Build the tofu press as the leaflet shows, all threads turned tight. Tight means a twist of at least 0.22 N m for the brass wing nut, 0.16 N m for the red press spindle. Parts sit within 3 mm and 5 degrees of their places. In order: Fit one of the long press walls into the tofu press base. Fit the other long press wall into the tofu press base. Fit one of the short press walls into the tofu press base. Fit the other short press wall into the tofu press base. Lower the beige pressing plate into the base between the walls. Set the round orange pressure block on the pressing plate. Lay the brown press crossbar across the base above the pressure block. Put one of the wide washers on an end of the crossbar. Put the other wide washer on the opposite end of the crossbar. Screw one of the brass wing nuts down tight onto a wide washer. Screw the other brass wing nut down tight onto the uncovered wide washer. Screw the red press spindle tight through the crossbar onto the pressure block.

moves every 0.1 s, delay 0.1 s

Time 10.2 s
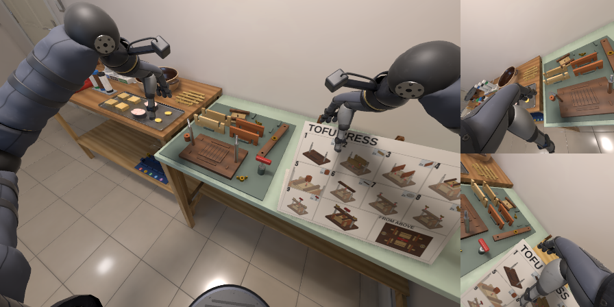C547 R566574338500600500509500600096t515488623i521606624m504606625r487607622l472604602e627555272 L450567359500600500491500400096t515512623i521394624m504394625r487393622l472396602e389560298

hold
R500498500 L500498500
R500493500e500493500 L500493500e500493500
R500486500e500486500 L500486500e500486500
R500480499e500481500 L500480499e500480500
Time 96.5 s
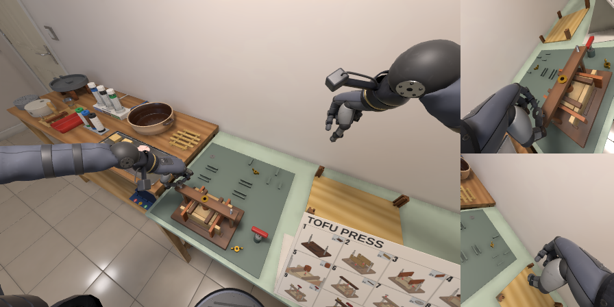C547 R566574338500600500509500600016t515524624i515569625m506543574r490540566l478539560e627554272 L455633336500600500415500447010t518471607i518436608m506456564r490459558l478459553e376552282

L500503499
L500503499
L500504500
L500506500
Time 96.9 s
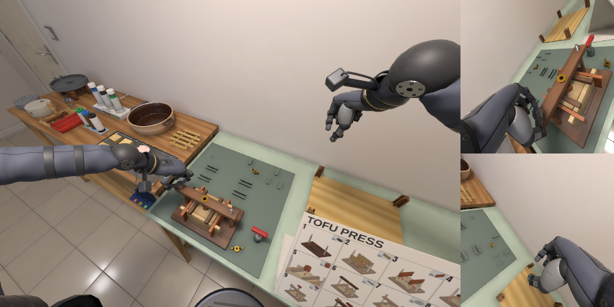C547 R566574338500600500509500600016t515524624i515569625m506543574r490540566l478539560e627554272 L455635336500600500415500447010t518471607i518436608m506456564r490459558l478459553e376552282

L500507500e501499502
L500507500e502499503
L500506500
L500505499
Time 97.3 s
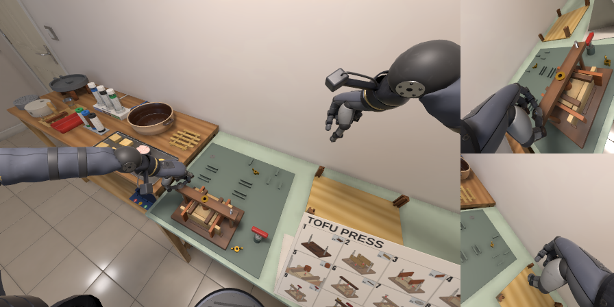C547 R566574338500600500509500600016t515524624i515569625m506543574r490540566l478539560e628554272 L455638336500600500415500447010t518471607i518436608m506456564r490459558l478459553e377553283

L500503500
L500503500
hold
hold
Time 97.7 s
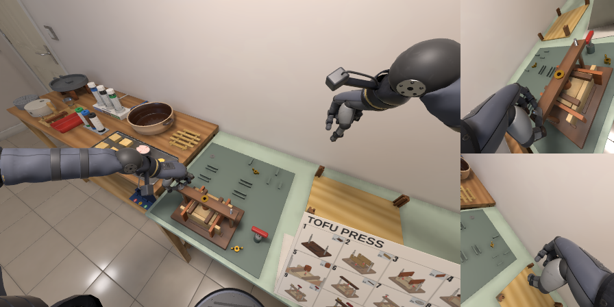C547 R566573338500600500509500600016t515524624i515569625m506543574r490540566l478539560e627554272 L455639336501600500415500447010t518471607i518436608m506456564r490459558l478459553e377553284

L500500500
hold
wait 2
Lt500498499i500503499
L500499500t499500500i500501500
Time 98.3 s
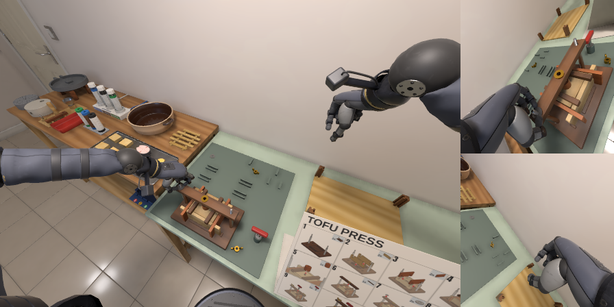C547 R566573338500600500509500600016t515524624i515569625m506543574r490540566l478539560e627554272 L455639336501600500415500447010t518471607i518436608m506456564r490459558l478459553e377553284

L500498500t500502500i500498500
L500497500t500504501i500497500
Re501500500 L500489500t500505500i500494500e495504493
L500480500i499495500m500501505r500500503l500500502e493501491
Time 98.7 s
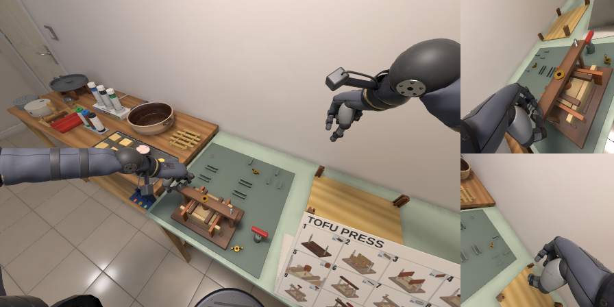C547 R566573338500600500509500600016t515524624i515569625m506543574r490540566l478539560e627554272 L455638336500600500415500447014t517474607i518434608m506456564r490459558l478459553e377553284

L500476499m500500506r500500504l500500503e494496491
L500476499m500500506r500501503l500501503e496492493
L500486499m500500505r500500502l500500503
Lm500501504r500500502l501502503
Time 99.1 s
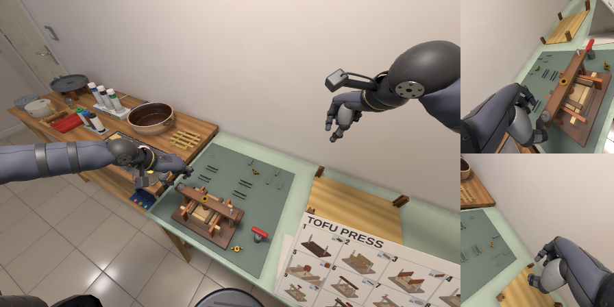C547 R566574338500600500509500600016t515524624i515569625m506543574r490540566l478539560e628554272 L455629336501600500415501447018t517476607i517430608m506456571r490459561l478460556e375552280

L500499501r500500502l501501503
Li500500499r500500502l501501503
Lr500500502 B501500500
Lr500500502 B507500500
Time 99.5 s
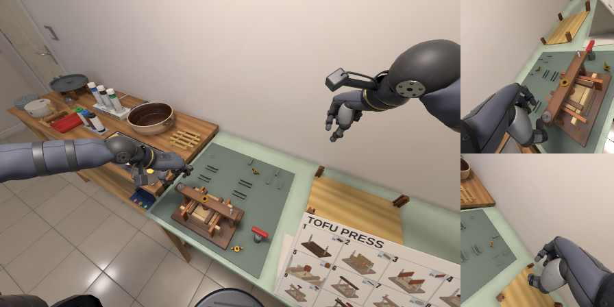C547 R566574338500600500509500600016t515524624i515569625m506543574r490540566l478539560e628554271 L455628336500600500415500447018t517477607i517430608m506457574r490459564l479461559e374552280

B514500500
Lr500501501 B516500500
L500502503500500500500 B510500500
hold
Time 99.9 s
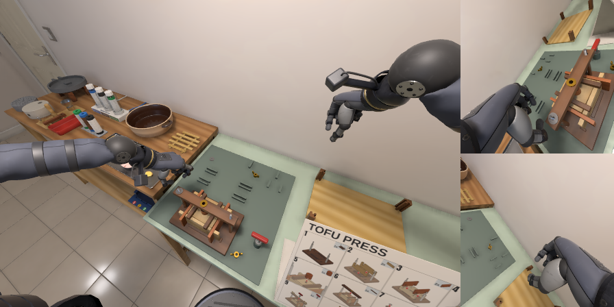C547 R566574338500600500509500600016t515524624i515569625m506543574r490540566l478539560e627554270 L455628336500600500415500447018t517477607i517430607m506457574r490460566l479461560e374552278

hold
L500497495
hold
hold
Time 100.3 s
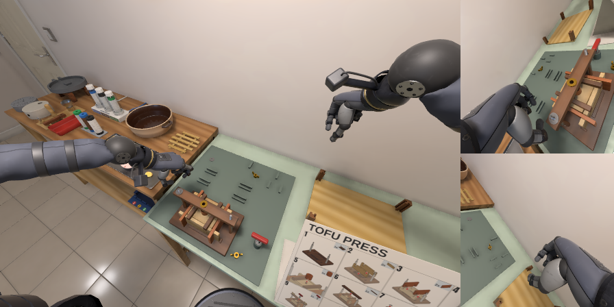C547 R566573338500600500509500600016t515524624i515569625m506543574r490540566l478539560e628554273 L455628337501600501415501447018t517477607i517430607m506457574r490460566l479461560e374552281

L500502503
hold
hold
hold
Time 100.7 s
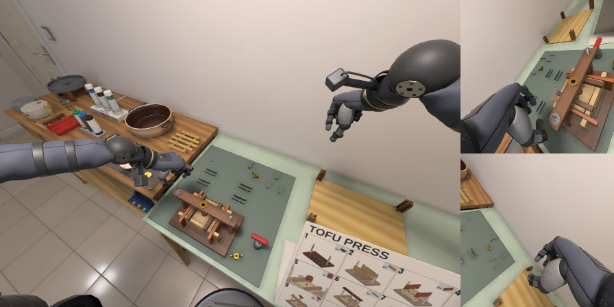C547 R566574338500600500509500600016t515524624i515569625m506543574r490540566l478539560e628554271 L455628336500600500415501447018t517477607i517430607m506457574r490460566l479461560e374552279

L505508513500494500500t500502499i500498500
L510518529500489500500
L513524539500485500500
L514525542500483500500
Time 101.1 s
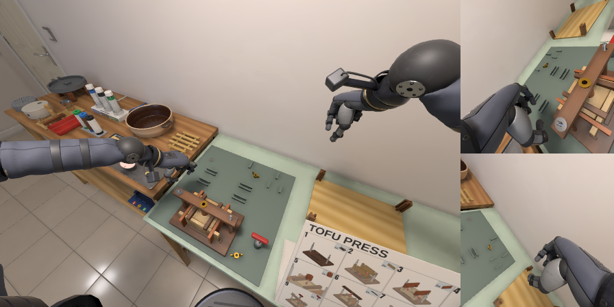C547 R566574338500600500509500600016t515524624i515569625m506543574r490540566l478539560e628554272 L457633344500600500422500438021t517478606i517429607m506457574r490460566l479461560e378553285

L515525542500482500500
L515525542501482500500
L514526542501482500500e531521526
L514527543501482500500e535523525
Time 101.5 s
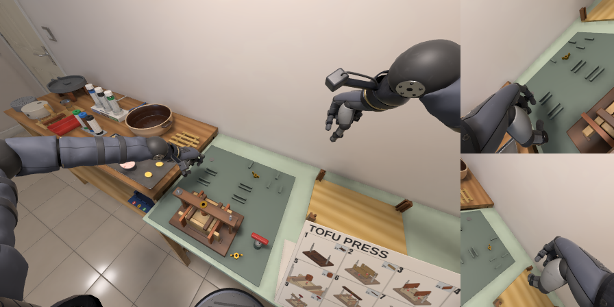C547 R566574338500600500509500600016t515524624i515569625m506543574r490540566l478539560e628554272 L463644362500600500440500420021t517478606i517428607m506457574r490460566l479461560e389560298

L515526544501482500500e538524523
L515526543501482500500e541524521
L514526543501481500500
L514526543501481500500
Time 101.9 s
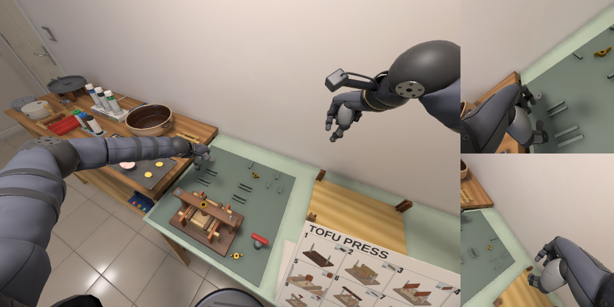C547 R566574338500600500509500600016t515524624i515569625m506543574r490540566l478539560e628554271 L469656381501600500463500407021t517478606i517428607m506457574r490460566l479461560e405569308

L514525541501483501500
L512524537501485501500
L509523527501488500500
L505521516501493500500
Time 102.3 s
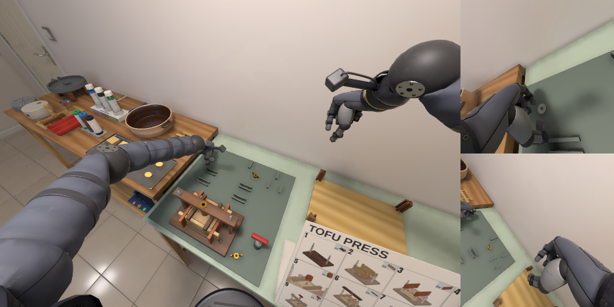C547 R566574338500600500509500600016t515524624i515569625m506543574r490540566l478539560e627554271 L475666397500600500486500401021t517478606i517428607m506457574r490460566l479461560e427580314

L501513507
hold
hold
hold
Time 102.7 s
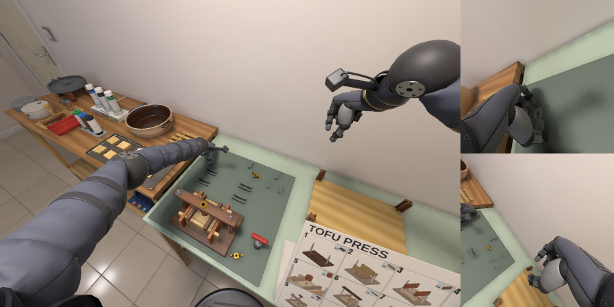C547 R566574338500600500509500600016t515524624i515569625m506543574r490540566l478539560e628554271 L475671400500600501490501400021t517478606i517428607m506457574r490460566l479461560e437586314

hold
L500500500500499500500
L500500500
hold
hold
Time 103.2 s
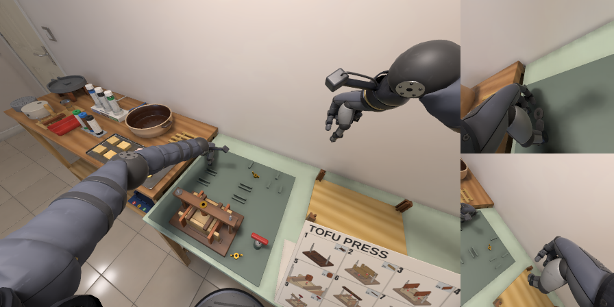C547 R566574338500600500509500600016t515524624i515569625m506543574r490540566l478539560e627554271 L475671400500600501491501400021t517478606i517428607m506457574r490460566l479461560e437586313

L500502500
L499504501
L499504500
L499504500
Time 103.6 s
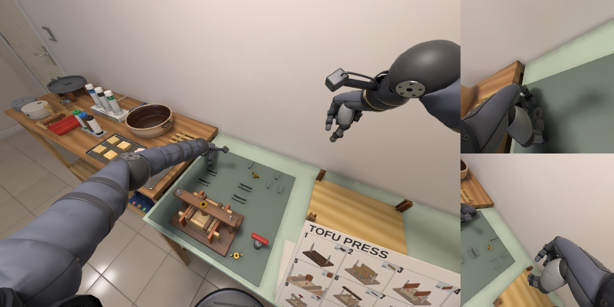C547 R566574338500600500509500600016t515524624i515569625m506543574r490540566l478539560e628554271 L475672400500600501491501400021t517478606i517428607m506457574r490460566l479461560e438586313

hold
hold
hold
L500500500t500495500i500505500
hold
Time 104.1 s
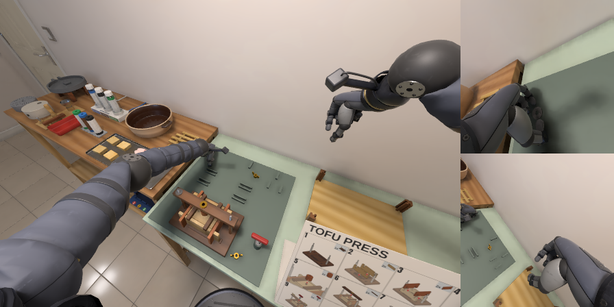C547 R566574338500600500509500600016t515524624i515569625m506543574r490540566l478539560e628554271 L475673400500600501491501400021t517478606i517428607m506457574r490460566l479461560e439587313

hold
Li501505500
Lt500499500
Lt500499500i501505500
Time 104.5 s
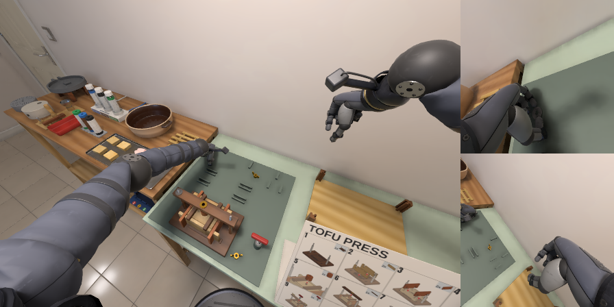C547 R566574338500600500509500600016t515524624i515569625m506543574r490540566l478539560e628554271 L475673400500600501491501400013t517473606i518435608m506457574r490460566l479461560e439587313

Lt500497500i500505500
Lt500496500i500505500
Lt500499500i500501500
Lt501497499i501503498m500500498r500499498l500500498
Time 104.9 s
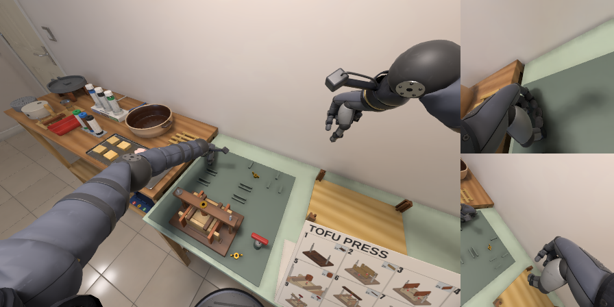C547 R566574338500600500509500600016t515524624i515569625m506543574r490540566l478539560e628554272 L475673400500600501491501400010t517472607i518438609m506457574r490460566l479461560e439587313

Lm500500497r500500497
Lt500495498i501505497m500500497l501500497
Lt500496498m500500497r500500497
Lm500500497r500500497l501499497
Li501506498m500500497
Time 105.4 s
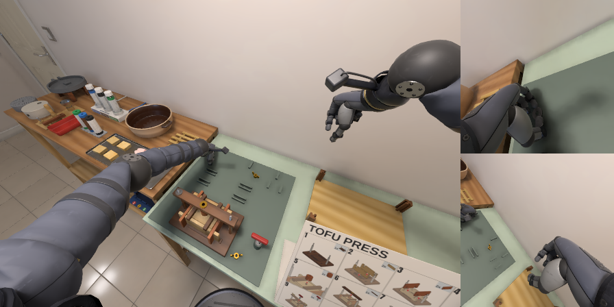C547 R566574338500600500509500600016t515524624i515569625m506543574r490540566l478539560e628554271 L475673400500600501491501400010t518471607i518437608m506457570r490460563l479461557e439587313

L500496500m500500497r500500497l500500498
L500487499m500500497l500500498
L502479492e478480506
L505476479500498500500m500499498r500499498l500499498
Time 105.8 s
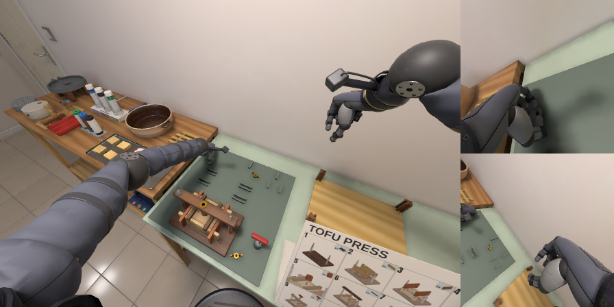C547 R566574338500600500509500600016t515524624i515569625m506543574r490540566l478539560e627554271 L475671400500600501491501400010t518471607i518437609m506457567r490460560l479460554e437586313

L508476466500496500500
L511477457500495500500
L513479453499494500500r500498499
L513480452499494500500e481489497
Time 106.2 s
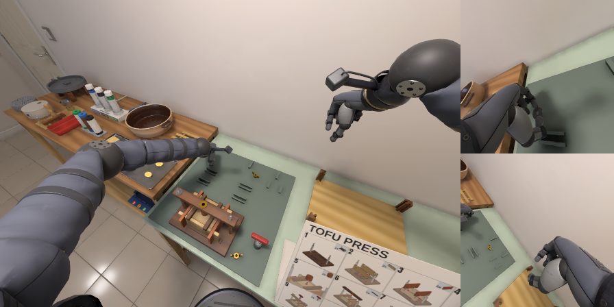C547 R566574338500600500509500600016t515524624i515569625m506543574r490540566l478539560e628554271 L478661387500600502496502400010t518471607i518437609m506456565r490459558l478459552e423577314

L513480452499494500500e486490498
L513480452499494500500e490493498
L513481452499494500500e494496499
L513481451499495500500e498497500
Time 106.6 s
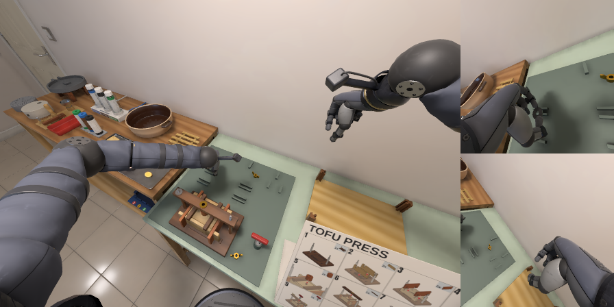C547 R566574338500600500509500600016t515524624i515569625m506543574r490540566l478539560e627554271 L484652367500600501505501400010t518471607i518437609m506456565r490458557l478459552e416573312

L513481451499495501500e502499501
L513480452499494501500e507498503
L514481451499494500500e510500504
L514480452499494500500e514503504
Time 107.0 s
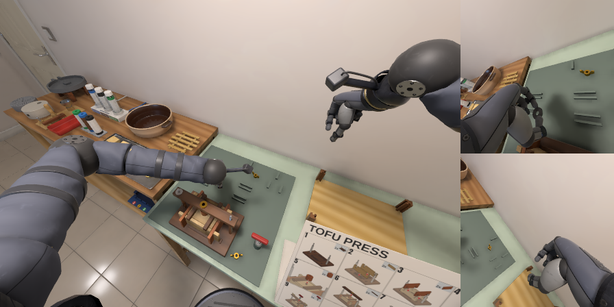C547 R566574338500600500509500600016t515524624i515569625m506543574r490540566l478539560e628554271 L490644346500600501514501401010t518471607i518437609m506456565r490458557l478459552e416572313

L514480451499494501500e519503506
L513481451499494501500e524505506
L513482452499495500500e527505506
L513482454499495500500e532494509
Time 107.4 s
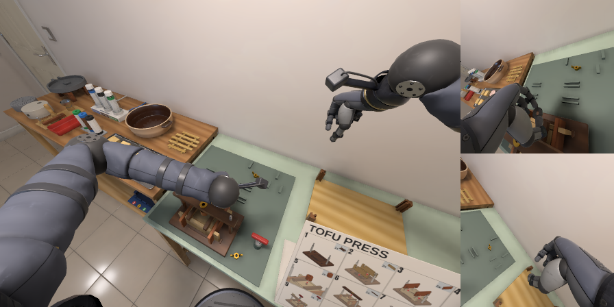C547 R566574338500600500509500600016t515524624i515569625m506543574r490540566l478539560e628554271 L495635325500600502522502403010t518471607i518437609m506456565r490458557l478459552e423573315

L511486461499495501500e536485510
L509493470499496501500e532485508
L506499480e523491504
L503501491e512496501
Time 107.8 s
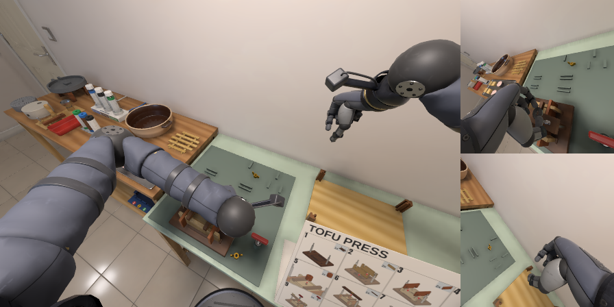C547 R566574338500600500509500600016t515524624i515569625m506543574r490540566l478539560e627554272 L500629309500600501529501404010t518471607i518437609m506456565r490458557l478459552e436569319

hold
hold
hold
hold
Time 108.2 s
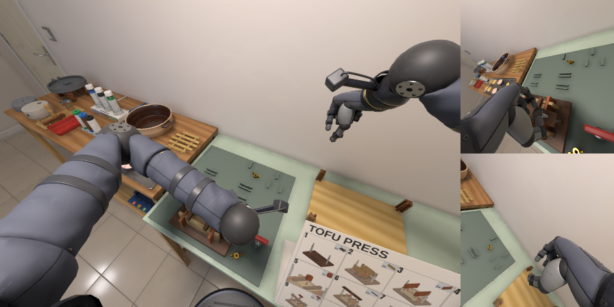C547 R566574338500600500509500600016t515524624i515569625m506543574r490540566l478539560e628554271 L501630307500600501530501404010t518471607i518437609m506456565r490458557l478459552e439568319

hold
hold
hold
L499504500e501499500
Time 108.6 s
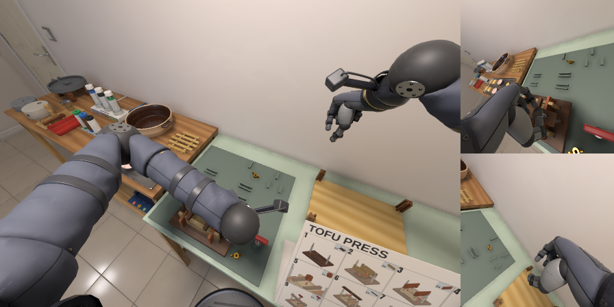C547 R566574338500600500509500600016t515524624i515569625m506543574r490540566l478539560e628554271 L501630307500600501529501404010t518471607i518437609m506456565r490458557l478459552e439568319

L499507500e504496500
L500508500e504494501
L500507500e504494501
L500506500
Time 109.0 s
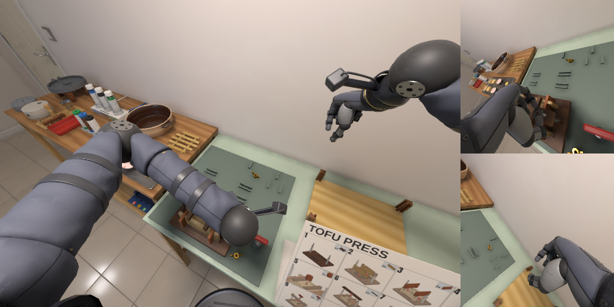C547 R566574338500600500509500600016t515524624i515569625m506543574r490540566l478539560e628554271 L500633307500600501530501404010t518471607i518437609m506456565r490458557l478459552e440567319

L500504500
L500503500
L500503500
L500503500t499497498
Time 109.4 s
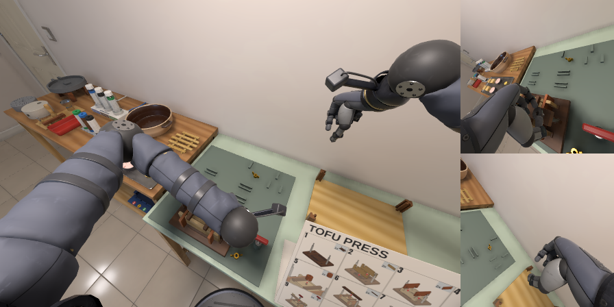C547 R566574338500600500509500600016t515524624i515569625m506543574r490540566l478539560e628554271 L501634307500600501529501404010t518471607i518437609m506456565r490458557l478459552e440567319

L500504500
L500505500
L499506500
L499507500
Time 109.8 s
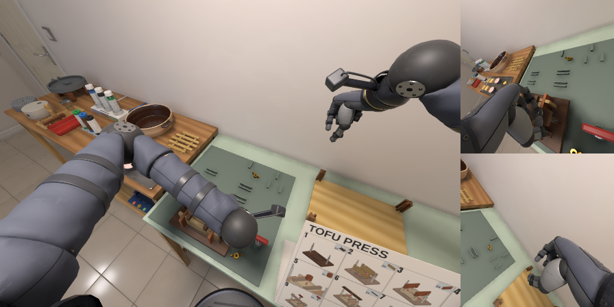C547 R566574338500600500509500600016t515524624i515569625m506543574r490540566l478539560e628554271 L501636307500600501529501404010t517471607i518437609m506456565r490458557l478459552e440568319

L500507500
L500505500
L500504500
hold
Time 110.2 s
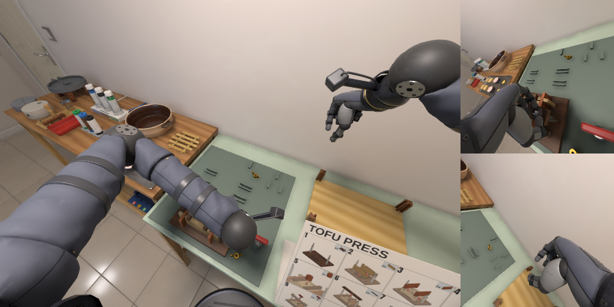C547 R566574338500600500509500600016t515524624i515569625m506543574r490540566l478539560e628554271 L500639307500600501529501404010t517471607i518437609m506456565r490458557l478459552e440569319

L500502499
hold
hold
hold
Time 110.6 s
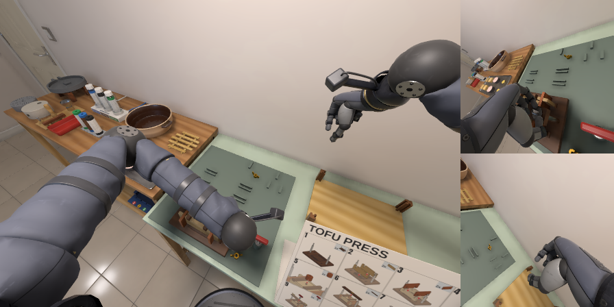C547 R566574338500600500509500600016t515524624i515569625m506543574r490540566l478539560e628554271 L500639307500600501529501404010t517471607i518437609m506456565r490458557l478459552e441570319

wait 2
L500500500t499498499i500503499
L500499500t500499500i500501500
Lt500502500i500498500
L499497500t500503500i500497500
L499489500t500505500i500495500
L500480500i499494500m500501504r500500503l500501503e500487502
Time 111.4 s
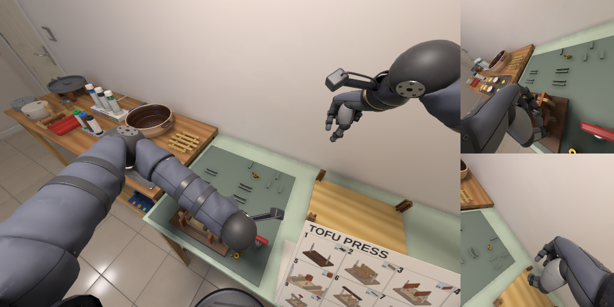C547 R566574338500600500509500600016t515524624i515569625m506543574r490540566l478539560e627554271 L500638307500600501529501404013t517473607i518435609m506456565r490458557l478459552e440569319

L500475500t500502499i499496499m500500506r500500504l500501504e500484502
L500476500m500500506r500501503l500501503e498486502
L500485500m500500505r500503504l500500502e499492501
Lm500500504r500502504l500500502e502496500
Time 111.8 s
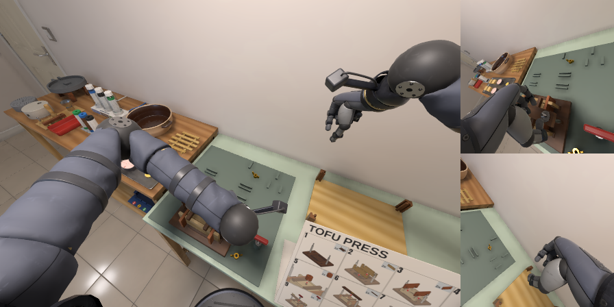C547 R566574338500600500509500600016t515524624i515569625m506543574r490540566l478539560e627554271 L500630307500600501529501404018t517476606i517430608m506456570r490458561l478460556e440564320

Lr500501505
Lr500500502
Lr500500501l501500502
Lt500502504i499496506
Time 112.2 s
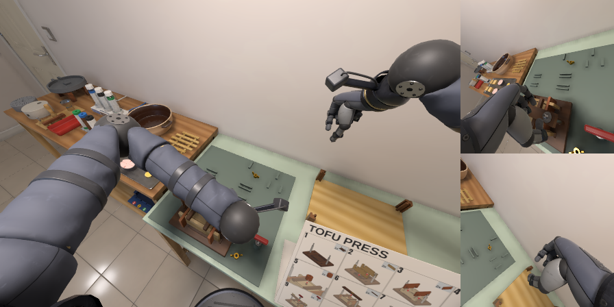C547 R566574338500600500509500600016t515524624i515569625m506543574r490540566l478539560e628554271 L500628307500600501529501404018t517476606i517430608m506456574r490460565l478460558e440563320

Lt501511514i498486515
Lt502523517i498473516l500501501
Lt498530513i499470509r500500501
Lt499525504
Lt498514500
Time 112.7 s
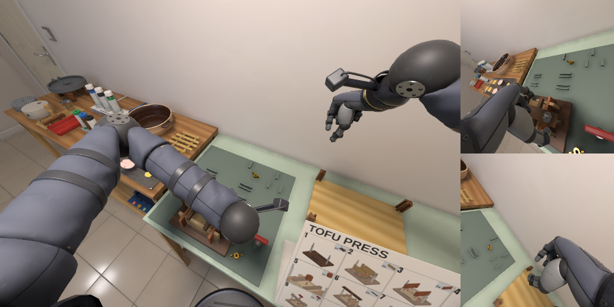C547 R566574338500600500509500600016t515524624i515569625m506543574r490540566l478539560e628554271 L500628307500600501529501404053t518497624i514403625m506456574r490460565l479461560e440563320

Lt498506498
hold
hold
hold
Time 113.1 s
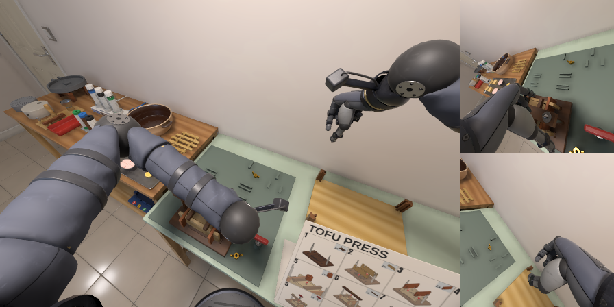C547 R566574338500600500509500600016t515524624i515569625m506543574r490540566l478539560e628554271 L500628307500600501529501404071t515512623i515396624m506456574r490460566l479461560e440563320

Lt500496502i500502501
hold
Lt500497501
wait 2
L504498508500503500500t500492500i500509500
L508497517500508500500t500488500i500513500e496484501
L511504525500512500500t500490500i500512500e493483501
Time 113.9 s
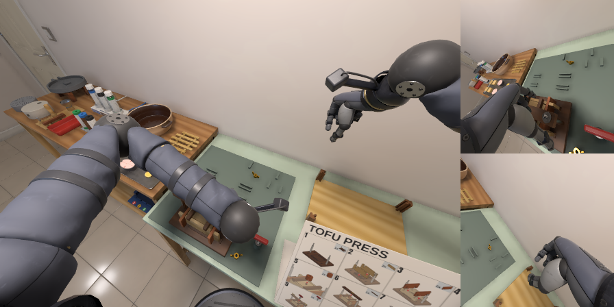C547 R566574338500600500509500600016t515524624i515569625m506543574r490540566l478539560e628554271 L501628308500600501528501404064t515507625i515400625m506456574r490460566l479461560e440562320

L513511529500514500500t500491499i500511500e493490500
L514515532500515500500t500488500i500513500e493498499
L514516533500516500500t500488500i500512500e493500499
L514517532500517500500t500488500i500512500e494501499
